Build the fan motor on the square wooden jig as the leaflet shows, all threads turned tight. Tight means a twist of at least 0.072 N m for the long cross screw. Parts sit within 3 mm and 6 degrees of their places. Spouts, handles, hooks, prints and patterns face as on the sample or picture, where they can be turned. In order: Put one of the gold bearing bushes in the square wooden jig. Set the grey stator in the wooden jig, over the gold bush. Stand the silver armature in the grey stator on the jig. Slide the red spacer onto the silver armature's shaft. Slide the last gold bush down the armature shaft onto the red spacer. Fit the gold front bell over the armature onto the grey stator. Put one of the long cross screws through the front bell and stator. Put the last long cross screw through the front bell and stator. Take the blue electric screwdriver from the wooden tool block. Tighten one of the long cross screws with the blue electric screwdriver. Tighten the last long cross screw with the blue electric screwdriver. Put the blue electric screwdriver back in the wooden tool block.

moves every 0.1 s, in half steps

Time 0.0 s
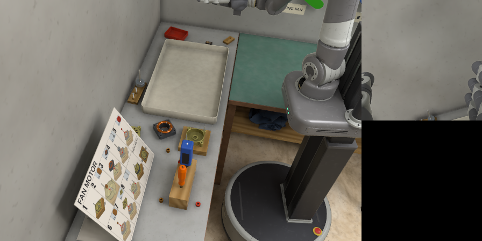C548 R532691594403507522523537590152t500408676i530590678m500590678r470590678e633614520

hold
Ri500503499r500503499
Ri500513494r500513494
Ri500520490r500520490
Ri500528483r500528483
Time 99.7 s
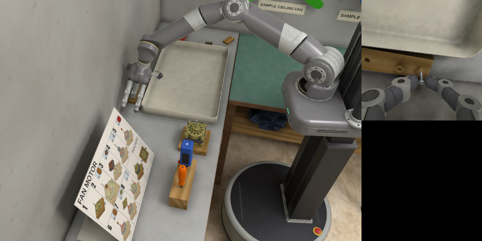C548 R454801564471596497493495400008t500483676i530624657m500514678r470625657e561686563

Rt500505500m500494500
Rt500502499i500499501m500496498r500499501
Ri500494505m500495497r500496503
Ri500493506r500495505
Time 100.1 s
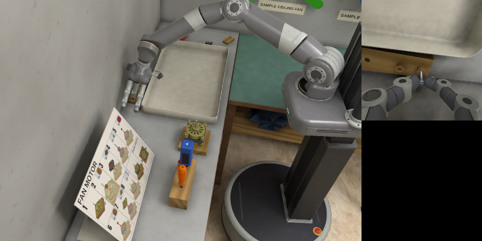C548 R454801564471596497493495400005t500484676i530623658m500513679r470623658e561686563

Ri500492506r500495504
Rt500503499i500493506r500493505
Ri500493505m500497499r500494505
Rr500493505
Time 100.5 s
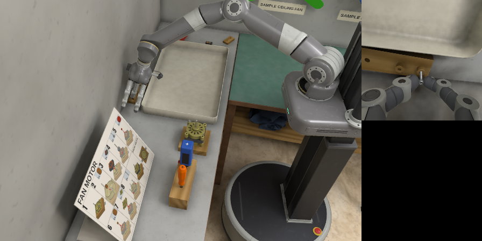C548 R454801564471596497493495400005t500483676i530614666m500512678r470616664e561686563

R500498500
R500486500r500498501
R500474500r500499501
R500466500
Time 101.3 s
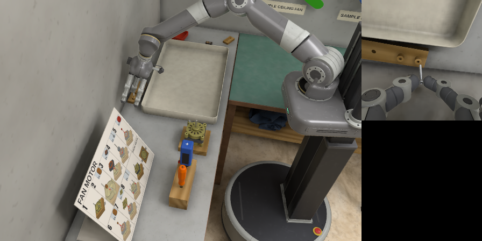C548 R456789562469595498491495401005t500484676i530611668m500513678r470611668e564677563

R551456446502518508500
R564462432502522508500r500499500
R568466425500524508500
R568472425502526506500
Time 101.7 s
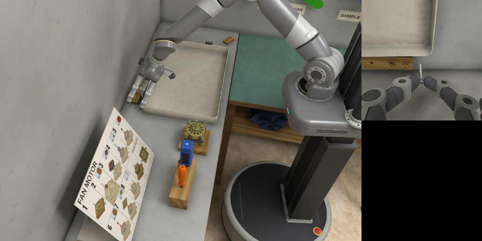C548 R469780548463593504476495403005t500484676i530610668m500513678r470611668e571654553

R568476425501526502500
R568476425501526502500
R569476427501526502500
R568476423500526500500
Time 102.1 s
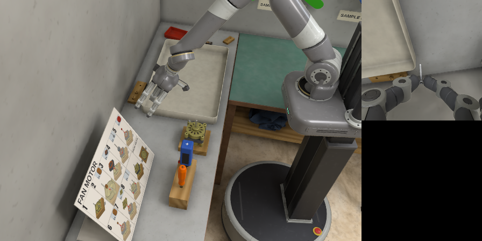C548 R484775532461591512457494410005t500484676i530610668m500513678r470610667e577638529

R568478423501526498500
R568478425501526496500
R566478425499526496500
R567480427497526497500
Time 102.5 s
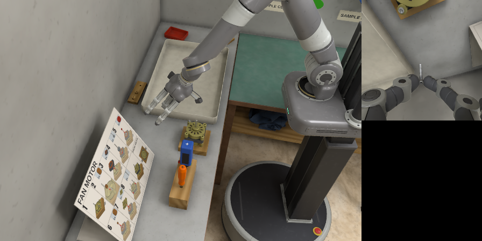C548 R499770515465592519440494420005t500484676i530610668m500513678r470610667e585630512

R569480427496526495500e534478467
R571482428496526493500e533480476
R572486432496524493500e531482479
R579496442493522491500
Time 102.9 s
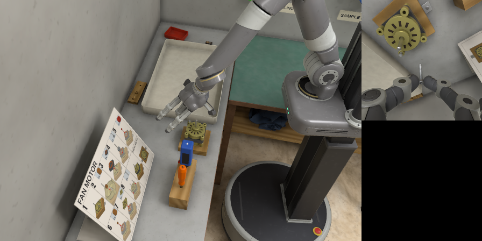C548 R515765499472593523425494434005t500484676i530610668m500513678r470610667e593625505

R581506456493522491500
R570522474494516493500
R552534485496510495500
R529534494
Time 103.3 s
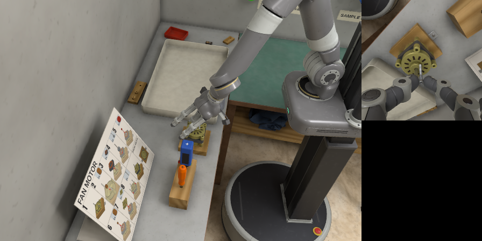C548 R531770492479595522417495444005t500484676i530610667m500513678r470610667e597623502

R513528496
R504516501
hold
R500500500
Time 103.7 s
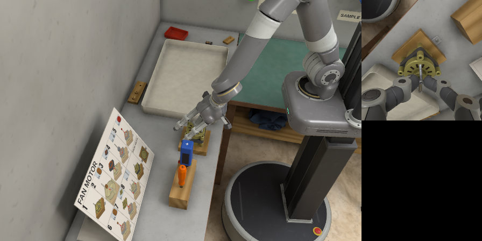C548 R532774492480595522417495444005t500484676i530610667m500513678r470610667e594625501

hold
hold
R501504498
R505508495501500502500
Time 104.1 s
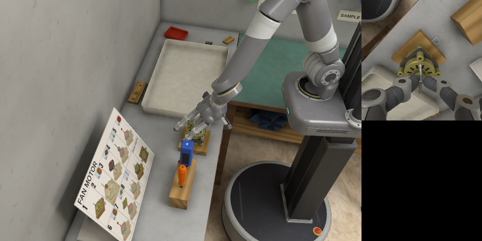C548 R533774491480595522417495444005t500484676i530610667m500513678r470610667e594625501

R505510495
R503512495
R501512498
R500512500
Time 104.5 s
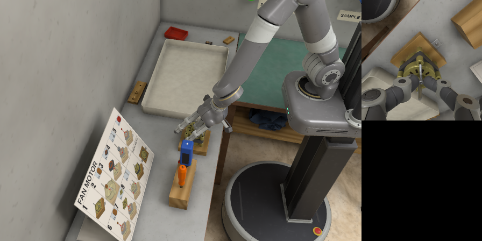C548 R533777490479595522417495444005t500484676i530610667m500513678r470610667e592626499

R500512500
R500512500
hold
hold
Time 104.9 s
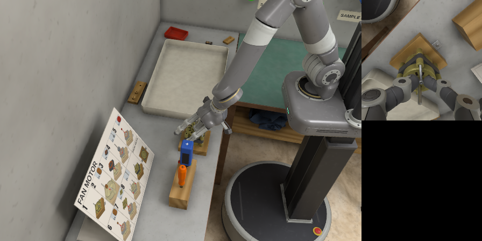C548 R533779490479595522417495444005t500484676i530610667m500513678r470610667e591627498

R502500499
hold
hold
R500504500
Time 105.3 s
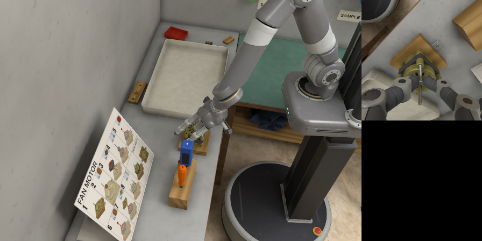C548 R533779490479595522417495444005t500484676i530610667m500513678r470610667e591627498

R500510500
R500518500
R500524500
R501526502
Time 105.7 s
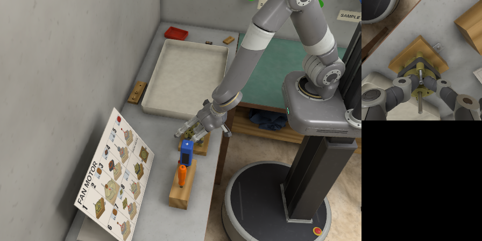C548 R533784490479595522417495444005t500484676i530610667m500513678r470610667e588629496

R500524500
R500520500
R500516500
R500508500
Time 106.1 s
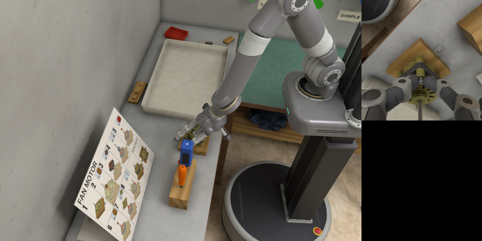C548 R533788490479595522417495444005t500484676i530610667m500512678r470610667e584632494

hold
hold
hold
hold
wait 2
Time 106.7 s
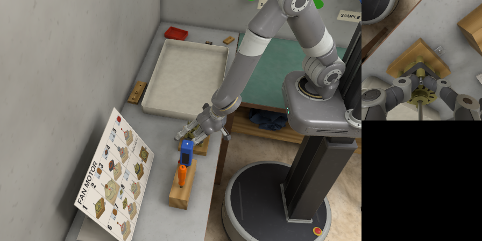C548 R533788490479595522417495444005t500484676i530610667m500512678r470610667e584632493

hold
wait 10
Rt500502499m500499499
Rt500501500m500499500
Rt500498500m500502500
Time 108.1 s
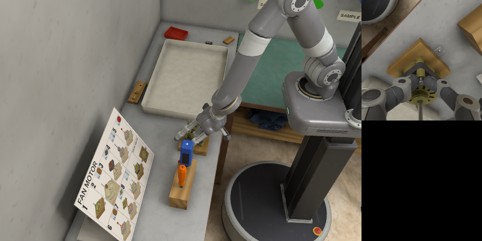C548 R533788490479595522417495444006t500483676i530610667m500513678r470610667e584632493

Rt500497500m500503500
Rt500496500m500504500
Rt500492500i500504497m500509500r500504497
Rt500485500i500509494m500516500r500509494
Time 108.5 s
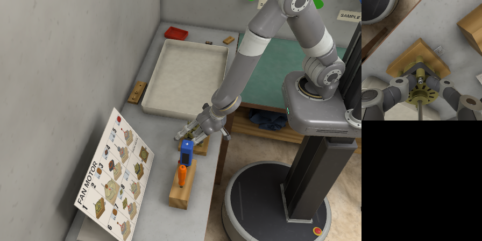C548 R533788490479595522417495444018t500478676i530612666m500519678r470612666e584632493

Rt500478500i500511492m500522500r500510493
Ri500510493m500519500r500509493
Rr500506495
Ri500504497
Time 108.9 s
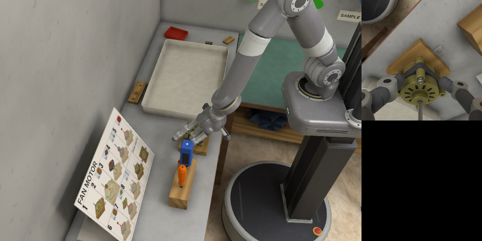C548 R533788490479595522417495444058t500459676i530623658m500540678r470623658e584632493

hold
Rr500501499
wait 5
R500488500
R500470500
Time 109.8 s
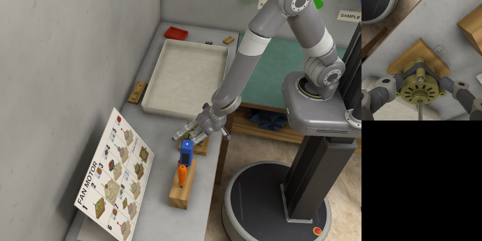C548 R533787490479595522417495444060t500457676i530625657m500541678r470624657e585631494

R497450503499506498500
R489438505495514495500
R479436498488520493500
R473438485485524492500
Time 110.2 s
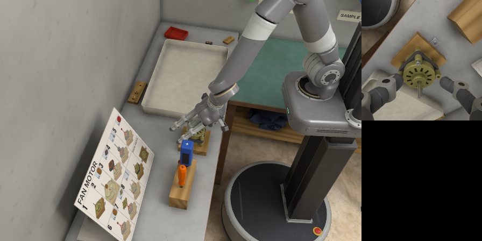C548 R531774491483597520412495452060t500457676i530625657m500541678r470624657e592626502

R473442470483528490500
R474446458481530491500
R474450451481528493500
R475452447481528493500
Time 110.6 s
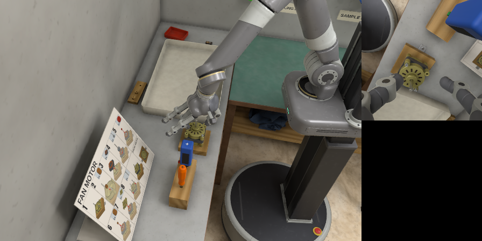C548 R525762482493599509404495473060t500457676i530625657m500541678r470624657e594624507

R476452444482530495500
R477454442482532497500
R476456438483532499500
R477460434487530499500
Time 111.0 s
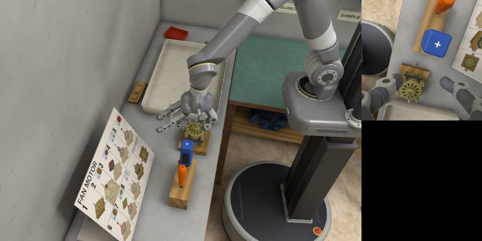C548 R520751468496600497400496498060t500457676i530625657m500541678r470624657e594624507

R478470438492528500500
R482484445494526500500
R489500460496518499500
R491514476500510500500e481512493
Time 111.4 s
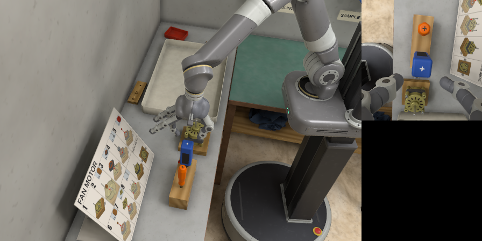C548 R516747456496600494401497517060t500457676i530625657m500541678r470624657e591626503

R495516489501506502500
R499508496
hold
hold
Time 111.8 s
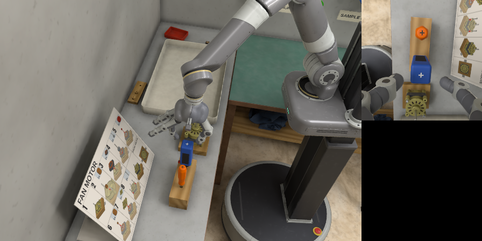C548 R516749454495600494402496520060t500457676i530625657m500541678r470624657e590627502

hold
R500516500
R500534500
R500550500
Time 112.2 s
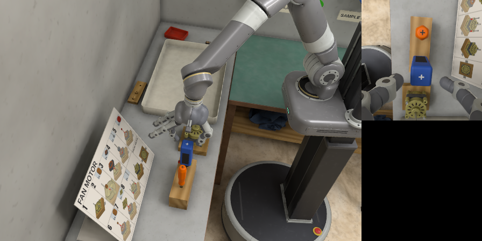C548 R516753455495600494402496519060t500457676i530625657m500541678r470624657e588628502

R502556499499502498500
R502550499
R501540502
R501530502
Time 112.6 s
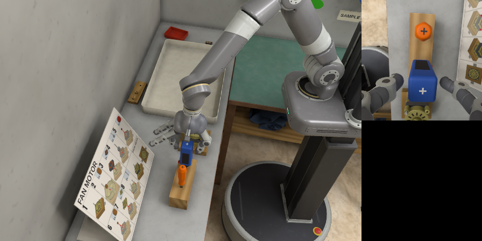C548 R516764454496600494402497520060t500457676i530625657m500541678r470624657e582632501

R502520501
R502508499
hold
R500500500
